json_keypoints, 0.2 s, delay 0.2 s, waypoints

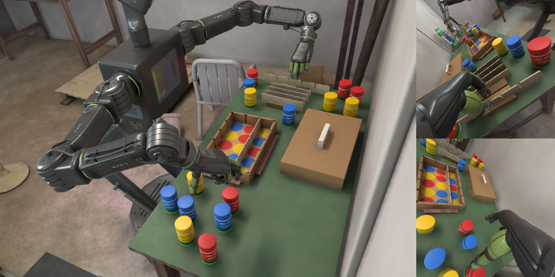R 451 -360 182, 0 0 -100, 65 76 0, 96, tips 15 -12 123, 24 105 124, 6 106 125, -10 40 67, -22 39 60. L 467 393 72, 0 -6 -100, 9 99 -6, 13, tips 15 -33 124, 23 -61 125, 7 -61 125, -10 -40 66, -21 -39 60. Base. Camera 750 -857 821, -39 65 -65, 89 44 -10
{"right": {"points": [451.3, -360.3, 301.9, 413.8, -404.6, 182.0, 488.9, -316.2, 181.9], "thumb": [15.1, -12.3, 123.0], "index": [23.7, 105.4, 124.3], "middle": [6.1, 106.3, 125.3], "ring": [-10.2, 39.8, 66.6], "little": [-21.6, 38.8, 60.2]}, "left": {"points": [467.7, 400.9, 191.6, 468.7, 409.9, 70.8, 465.8, 376.7, 72.9], "thumb": [14.8, -32.8, 124.2], "index": [23.4, -61.3, 125.0], "middle": [6.5, -61.0, 124.6], "ring": [-9.7, -40.0, 65.7], "little": [-21.3, -38.6, 60.0]}, "base": [0.0, 0.0, 0.000]}

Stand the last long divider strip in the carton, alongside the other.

{"right": {"points": [451.5, -360.3, 301.8, 414.1, -404.6, 181.8, 489.2, -316.2, 181.8], "thumb": [14.9, -12.0, 123.1], "index": [23.1, 105.6, 124.3], "middle": [5.9, 106.3, 125.3], "ring": [-10.4, 39.9, 67.0], "little": [-21.4, 38.8, 60.0]}, "left": {"points": [469.0, 399.0, 181.5, 470.0, 408.1, 60.6, 467.1, 374.5, 62.8], "thumb": [14.8, -32.1, 124.3], "index": [23.7, -61.8, 124.9], "middle": [6.6, -61.7, 124.8], "ring": [-9.8, -40.0, 65.6], "little": [-20.9, -39.1, 59.6]}, "base": [0.4, 0.2, 0.000]}
